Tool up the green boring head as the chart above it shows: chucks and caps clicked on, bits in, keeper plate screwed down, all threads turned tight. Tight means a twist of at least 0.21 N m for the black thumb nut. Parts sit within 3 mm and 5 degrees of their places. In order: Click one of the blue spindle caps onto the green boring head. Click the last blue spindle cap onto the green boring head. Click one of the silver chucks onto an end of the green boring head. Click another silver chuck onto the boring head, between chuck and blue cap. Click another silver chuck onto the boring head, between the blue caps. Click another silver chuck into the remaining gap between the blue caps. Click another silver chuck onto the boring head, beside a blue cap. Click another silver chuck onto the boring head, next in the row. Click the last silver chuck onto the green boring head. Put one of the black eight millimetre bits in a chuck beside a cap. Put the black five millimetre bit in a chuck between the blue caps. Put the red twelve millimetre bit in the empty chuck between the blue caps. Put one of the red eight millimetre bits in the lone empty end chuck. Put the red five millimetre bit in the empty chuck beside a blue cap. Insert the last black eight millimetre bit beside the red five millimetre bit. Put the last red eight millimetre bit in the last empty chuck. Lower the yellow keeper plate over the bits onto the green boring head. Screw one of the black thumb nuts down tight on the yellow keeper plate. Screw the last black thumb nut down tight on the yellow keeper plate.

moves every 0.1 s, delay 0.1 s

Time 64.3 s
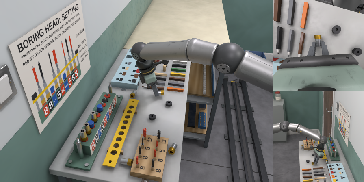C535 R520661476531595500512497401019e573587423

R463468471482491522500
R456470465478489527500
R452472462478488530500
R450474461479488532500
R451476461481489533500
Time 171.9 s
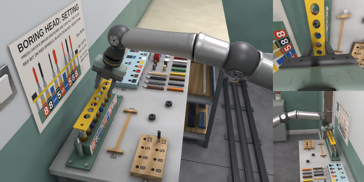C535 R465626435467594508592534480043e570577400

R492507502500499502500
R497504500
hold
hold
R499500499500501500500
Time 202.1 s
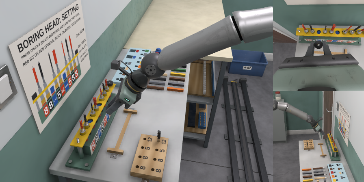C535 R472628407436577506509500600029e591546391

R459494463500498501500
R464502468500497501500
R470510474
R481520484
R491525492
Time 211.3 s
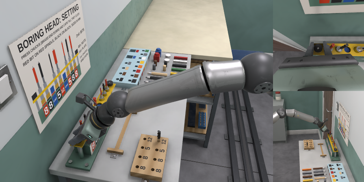C535 R446641387429570509513500599032e573572376

R520500495
R518500500
R506500506
R490501509
R479500505
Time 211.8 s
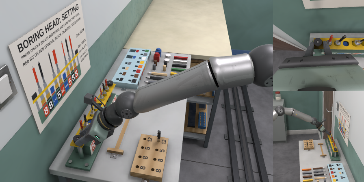C535 R451641387429570509513500599032e577566375

R482500501
R494500494
R510500492
R521500494
R518499500
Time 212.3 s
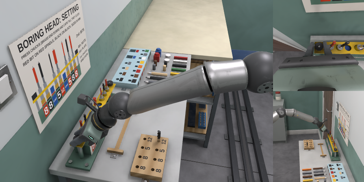C535 R449642387429570510513500599032e574570375

R506499505
R490501508
R479501505
R483501500
R494500495
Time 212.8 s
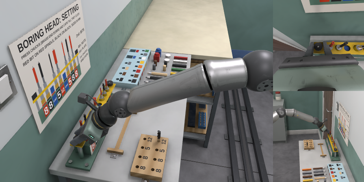C535 R446641388429570509513500599032e574570376

R510499491
R521500495
R518500499
R506500506
R489501509
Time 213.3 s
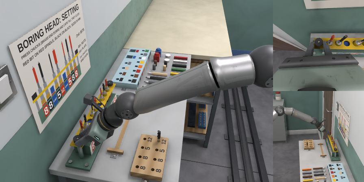C535 R452641387429569509513500599032e577566375

R479500505
R483500501
R495500494
R510500492
R520500494
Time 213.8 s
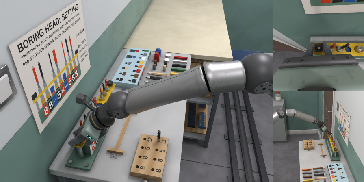C535 R446641387429570510513500599032e573572376

R517500500
R506500505
R490500508
R480500505
R483501500
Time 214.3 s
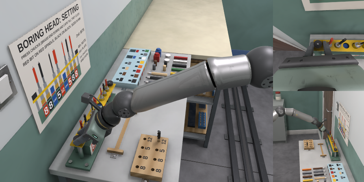C535 R449641387429570509512500599032e576568376

R494501495
R510500492
R521500495
R518499499
R507500505500499500503
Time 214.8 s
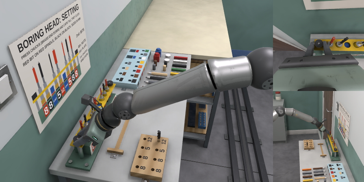C535 R452641386429569510513500599032e577566374

R499502506500493499500
R495500501499486499500
R493499499499483500500
R494499498500484501500
R496499498500490501500
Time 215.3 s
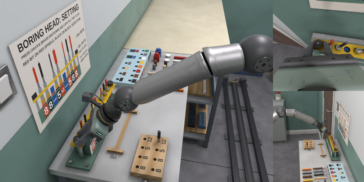C535 R450642387428570493490500600035e575566392

hold
hold
hold
R500500501500500500465
hold
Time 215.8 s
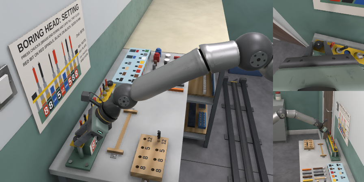C535 R449641386429569491487500599035e575566394

hold
hold
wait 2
R500500500500504500500
R500500500500509500500
R500501501500517500500
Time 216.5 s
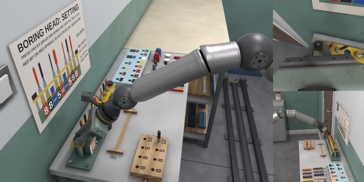C535 R449641387428569494491500600029e575566392

R500501501500523500500
R500501501500525500500
R500500501500524500500
R500499501500519500500
R500499501500513500500
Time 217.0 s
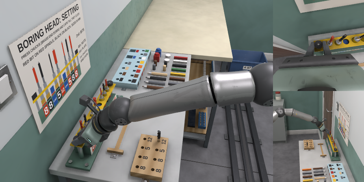C535 R449642387432570523532500595029e575573366

hold
hold
hold
R500499501501504501500
R500499501501507501500
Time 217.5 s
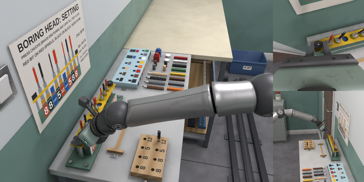C535 R449642387434570528540500592028e575577361

R501499501500508500500
R501499500500507500500
hold
hold
hold
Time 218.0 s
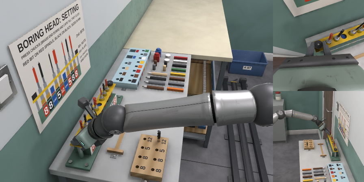C535 R449642387437570535549500587028e574582358

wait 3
R501498500
hold
hold
R501498500501500500510
R501498500501500500507
R501499500
hold
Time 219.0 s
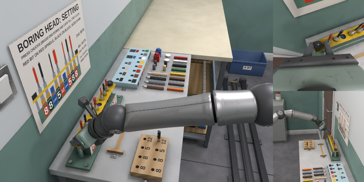C535 R450641387437569535549500587035e575582358

hold
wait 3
R500501500
R499501500
hold
hold
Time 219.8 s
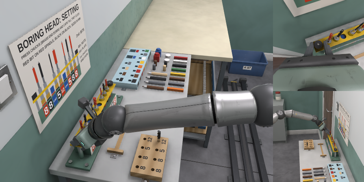C535 R450641387437569536549500587035e574582357

hold
R504493499
R510484498
R523475497
R534471499500500500525
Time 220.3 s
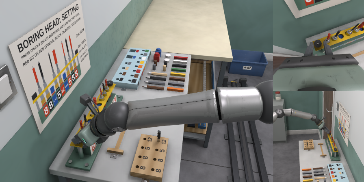C535 R453637387437569536549500587035e576579356

R544473501
R549480503
R547488504
R540495504
R525501503500501499500
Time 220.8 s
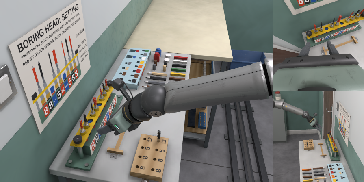C535 R477626388437569535549500587060e595555350

R512503501
R504502501
hold
hold
hold
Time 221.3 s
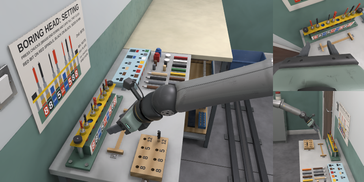C535 R482626389437569536549500587060e600551348

hold
hold
hold
hold
hold
